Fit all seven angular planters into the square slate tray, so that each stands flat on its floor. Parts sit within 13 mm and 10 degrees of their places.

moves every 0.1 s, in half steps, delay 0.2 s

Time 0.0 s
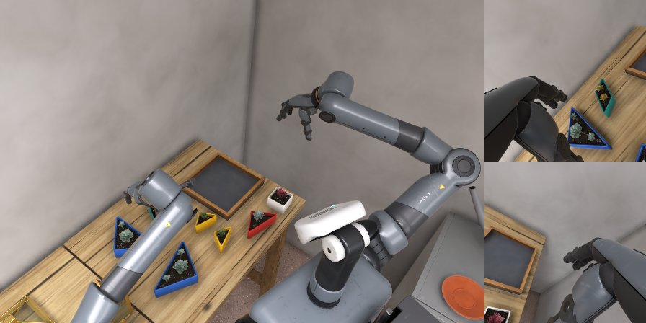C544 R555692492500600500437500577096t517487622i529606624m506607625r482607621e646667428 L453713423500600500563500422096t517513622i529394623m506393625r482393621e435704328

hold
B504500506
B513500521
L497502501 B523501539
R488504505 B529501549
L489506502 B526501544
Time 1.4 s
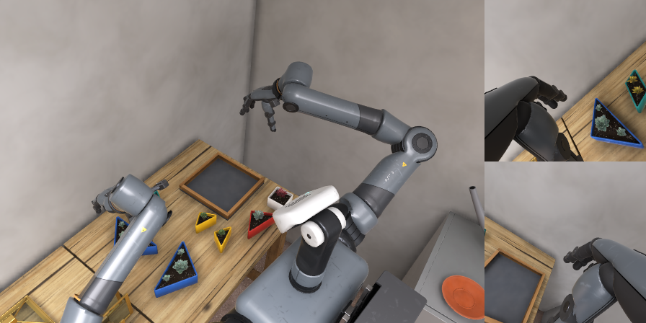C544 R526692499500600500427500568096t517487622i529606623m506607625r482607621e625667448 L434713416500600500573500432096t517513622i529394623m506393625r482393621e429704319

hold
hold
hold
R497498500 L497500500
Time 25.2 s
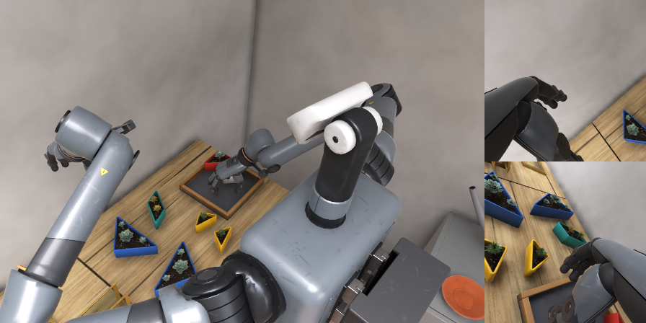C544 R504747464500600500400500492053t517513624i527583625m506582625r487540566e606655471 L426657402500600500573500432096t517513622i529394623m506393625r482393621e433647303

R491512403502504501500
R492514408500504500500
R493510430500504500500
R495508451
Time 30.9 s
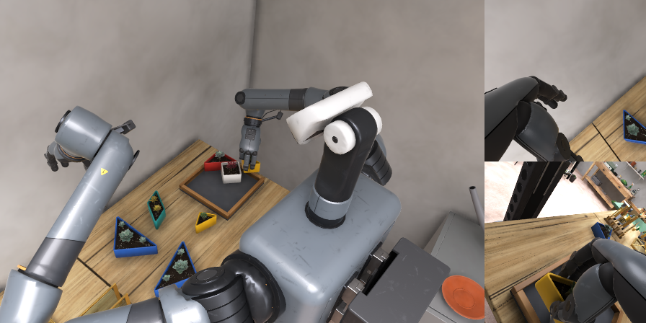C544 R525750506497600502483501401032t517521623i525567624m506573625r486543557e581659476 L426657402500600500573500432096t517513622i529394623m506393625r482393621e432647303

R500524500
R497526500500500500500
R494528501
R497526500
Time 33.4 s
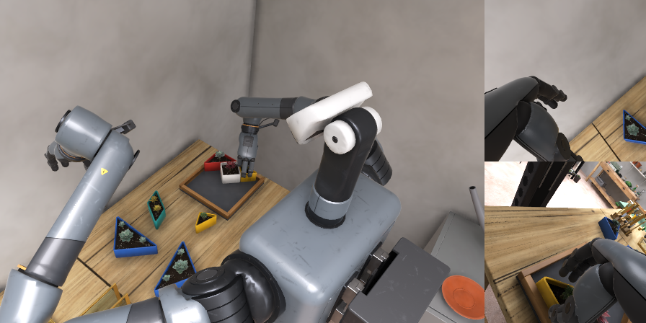C544 R523755508497600502485502401046t516516623i526577625m506580625r487542561e575663475 L426657403500600500573500432096t517513622i529394623m506393625r482393621e432647303

R453452426498486499500r500499504
R444474415500484497500e495482504
R440486414498482499500i500501500e484490501
R441498412498482499500e473502499
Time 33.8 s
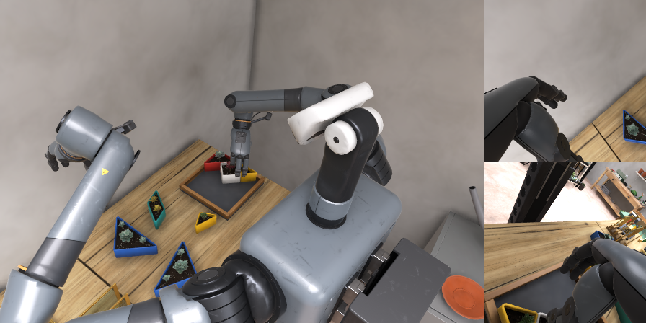C544 R514744493498600502495502400057t516510623i527583625m506584625r487541566e579656477 L426657402500600500573500432096t517513622i529394623m506393625r482393621e432647303

R441506412498484499500e464510498
R441514412498482499500e456518494
R443518413498482499500e450520492
R443520413498482499500e446520489
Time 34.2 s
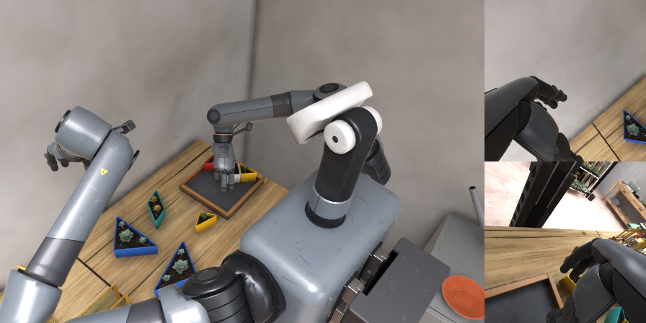C544 R501745474499600501508501400057t516510623i527583625m506584625r487541566e571658476 L426657402500600500573500432096t517513622i529394623m506393625r482393621e433647303

R446522419500484500500e445522486
R457520437500488500500e455520486
R472514458500492500500e466514489
R487506480
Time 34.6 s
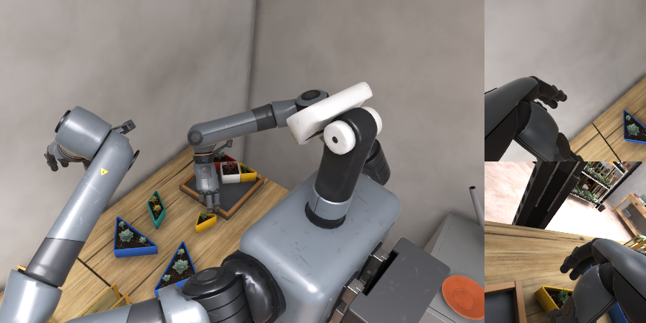C544 R490749457500600500520500402057t516510623i527583625m506584625r487541566e560663474 L426657402500600500573500432096t517513622i529394623m506393625r482393621e433647303

R498502493499498502500
hold
hold
R500516500
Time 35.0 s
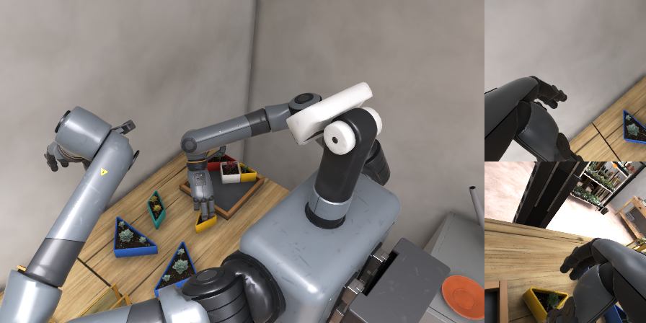C544 R488750455500600500522500402057t516510623i527583625m506584625r487541566e558664473 L426657402500600500573500432096t517513622i529394623m506393625r482393621e432647303

R498532499
R498542499
R499544502501500498500
R500542500
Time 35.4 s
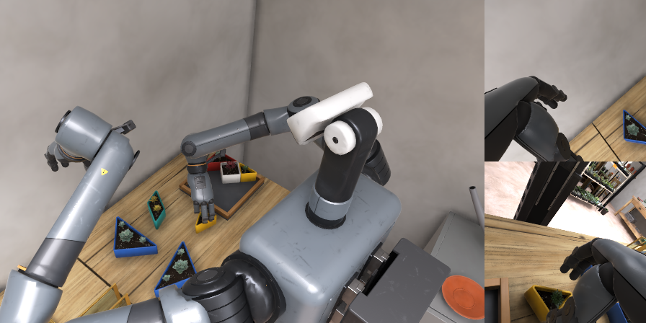C544 R488756454500600500522500402057t516510623i527583625m506584625r487541566e556667471 L426657402500600500573500432096t517513622i529394623m506393625r482393621e433647303

R500536500t500503500i500497500m500497500
R502528501t500509500i499492500m500491500
R501518498t500512500i499488500m500488500
R500508500t500512500i499488500m500487500
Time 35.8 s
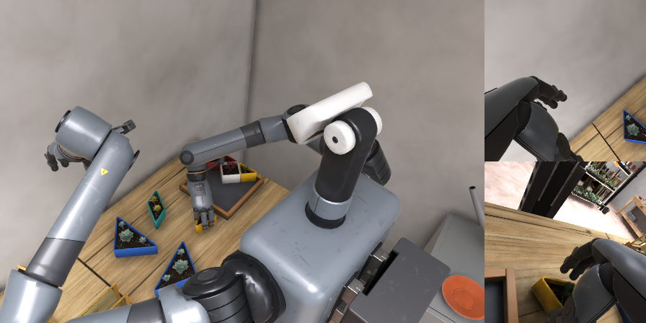C544 R488764454500600500522500403051t516513623i527581625m506581625r487541566e554672469 L426657402500600500573500432096t517513622i529394623m506393625r482393621e432647303

Rt501510500i499488500m500487500
Rt500497500i499488500m500500499
Rt501504499i500499500m500496498
Rt501513497i500500498m500494496r500500497
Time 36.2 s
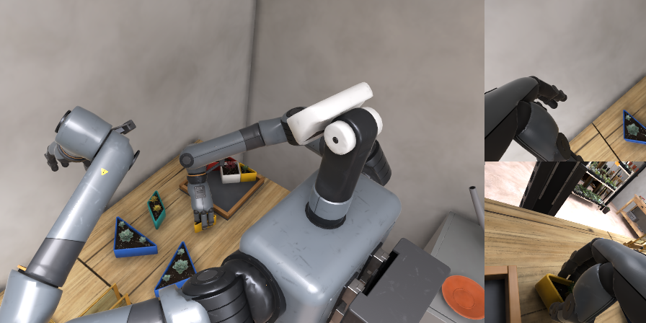C544 R488765454500600500522500403034t517519624i525566625m506572626r487541566e554672468 L426657402500600500573500432096t517513622i529394623m506393625r482393621e432647303

Rt502521496i500499498m500491497
Rt501517496i500496498r500500497
Rt501517496i499492498m500489497r500500497
R501496498t500516496m500488497r500500497
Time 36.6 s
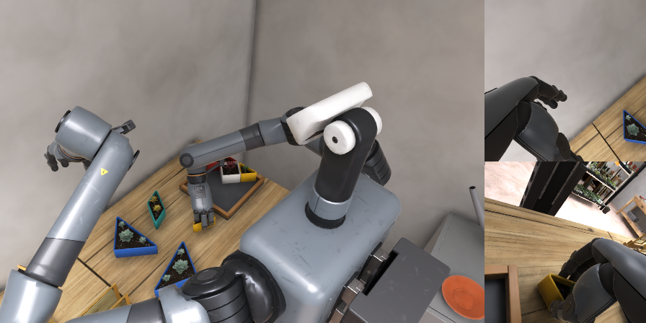C544 R488765455500600500522500402030t517523623i525567624m506572624r487541563e554672468 L426657402500600500573500432096t517513622i529394623m506393625r482393621e433647303

R500480500500502500500
R500462503500508500500r500500497e513474515
R501448508500526500500e535464524
R503444515500546500500e555462527
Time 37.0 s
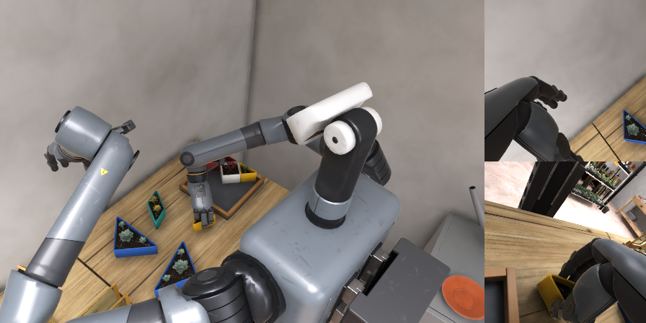C544 R488761455500600500520500402030t517522623i525566624m506572625r487541560e555670470 L426657402500600500573500432096t517513622i529394623m506393625r482393621e433647303

R503450525499558502500i500494499r500501498e562468525
R504462531499560502500e559474518
R504472534500560500500e557474514
R503478535500560500500r500501499
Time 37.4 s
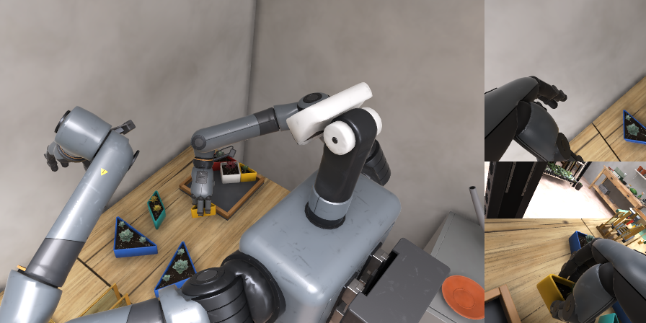C544 R488751460500600500481500402030t517522623i525566624m506571625r487542558e567663475 L426657402500600500573500432096t517513622i529394623m506393625r482393621e432647303

R504484538500560500500
R504488538500560500500
R504490538499560502500
R505492539499562502500e539472502
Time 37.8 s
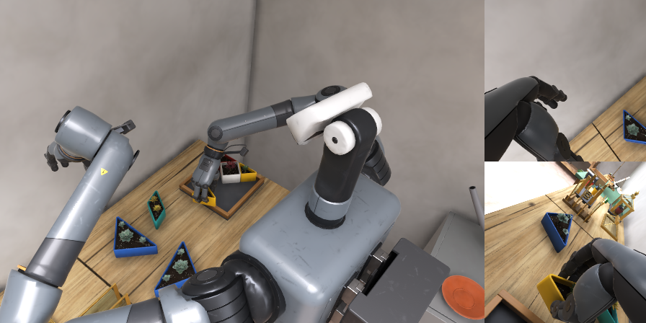C544 R489747468501600500440501420030t517522623i525566624m506571625r486542557e578658477 L426657402500600500573500432096t517513622i529394623m506393625r482393621e432647303

R505494539500562500500
R504496538502560501500
R505500539503560500500
R504498541501560498500
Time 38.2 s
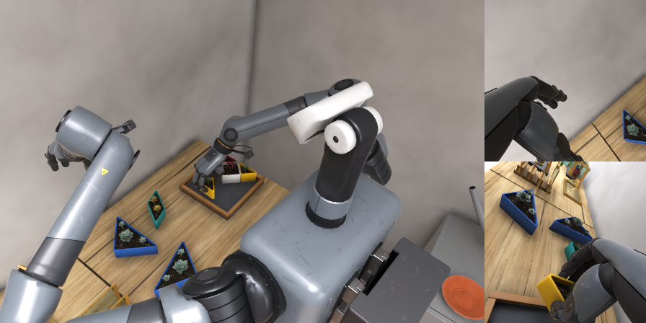C544 R490746476500600500411500455030t517522623i525566624m506571625r486543557e586652477 L426657402500600500573500432096t517513622i529394623m506393625r482393621e433647303

R504498538500560500500
R504500538500562503500
R505504536500562503500
R505504539502562501500
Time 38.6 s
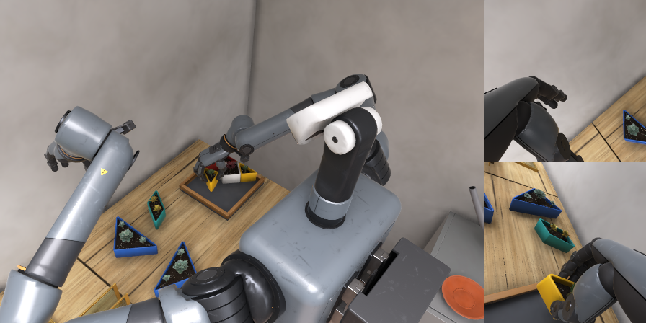C544 R490746485500600500400500498030t516522623i525566624m506571625r486543557e591651476 L426657402500600500573500432096t517513622i529394623m506393625r482393621e433647303

R504504541502562501500
R502504540500562500500
R502506540501562498500
R504506538503560500500
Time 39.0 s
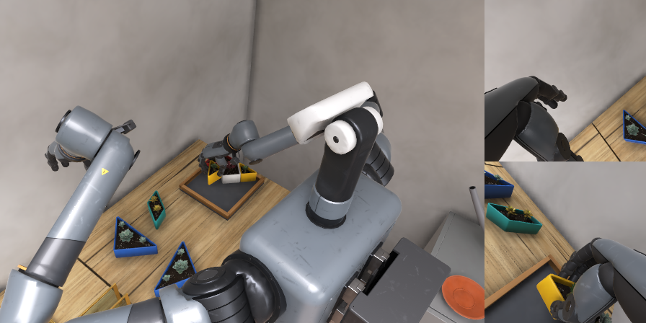C544 R491747493500600499409500542030t516522623i525566624m506571625r486543557e596662473 L426657402500600500573500432096t517513622i529394623m506393625r482393621e433647303

R504506538502560501500
R503506535500556500500
R502504527500544500500
R502504517501532498500
